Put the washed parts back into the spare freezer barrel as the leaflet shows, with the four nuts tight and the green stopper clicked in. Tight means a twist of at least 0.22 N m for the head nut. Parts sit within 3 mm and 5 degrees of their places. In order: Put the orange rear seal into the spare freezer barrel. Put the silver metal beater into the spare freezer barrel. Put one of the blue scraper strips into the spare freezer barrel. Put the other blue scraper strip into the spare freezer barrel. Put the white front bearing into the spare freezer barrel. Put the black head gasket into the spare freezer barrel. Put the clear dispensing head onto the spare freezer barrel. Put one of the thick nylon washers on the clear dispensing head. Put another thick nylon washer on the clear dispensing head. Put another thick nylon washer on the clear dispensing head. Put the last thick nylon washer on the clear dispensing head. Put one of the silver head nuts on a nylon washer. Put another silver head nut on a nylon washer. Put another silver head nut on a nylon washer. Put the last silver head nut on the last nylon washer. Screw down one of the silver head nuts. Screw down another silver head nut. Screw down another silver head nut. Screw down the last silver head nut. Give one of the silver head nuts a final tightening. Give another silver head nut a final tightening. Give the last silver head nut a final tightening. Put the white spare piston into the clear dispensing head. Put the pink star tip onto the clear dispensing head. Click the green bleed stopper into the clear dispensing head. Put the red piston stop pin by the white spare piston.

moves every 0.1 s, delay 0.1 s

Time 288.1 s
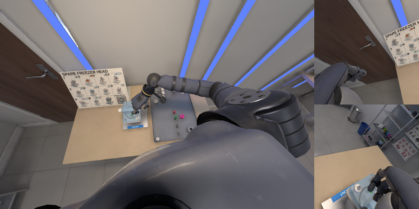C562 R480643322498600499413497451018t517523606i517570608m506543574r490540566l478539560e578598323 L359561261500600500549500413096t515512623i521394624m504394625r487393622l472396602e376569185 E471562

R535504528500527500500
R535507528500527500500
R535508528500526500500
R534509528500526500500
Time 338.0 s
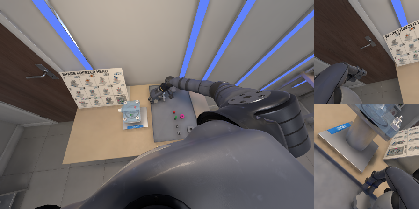C562 R498684358500600500403500477041t515519624i523575625m506575625r490540565l479539559e575598324 L359561261500600500549500413096t515512623i521394624m504394625r487393622l472396602e376569185 E471562

Rt500499500m500501500r500500501
Rt500502501i500496500m500497501
Rt500511500i500489500m500489501
Rt500505500i500494500m500494500
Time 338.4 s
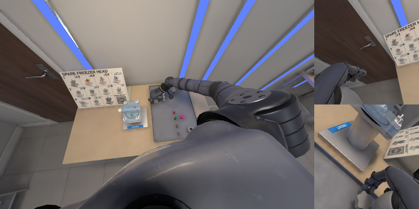C562 R497684358500600500403500477029t515525625i524569626m506569626r490540566l479539559e575599324 L359561261500600500549500413096t515512623i521394624m504394625r487393622l472396602e376569185 E471562

Rt500506499m500497499r500500499
Rt501510498i499496499m500497498r500500497l501500498
Rt501515496i499494498m500494497
Ri499493498r500500497l501500497
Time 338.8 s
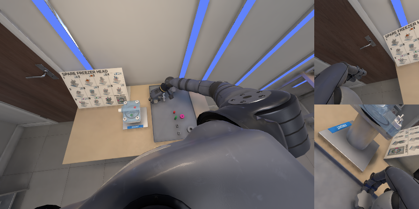C562 R497684358500600500403500477027t515526624i523568626m507569625r490540564l479539558e575598324 L359561261500600500549500413096t515512623i521394624m504394625r487393622l472396602e376569185 E471562

Rt501514497i499492498m499493498r500500497l501500497
Rr500500497
Rr500500497l500500498
Rr500500497l500500498
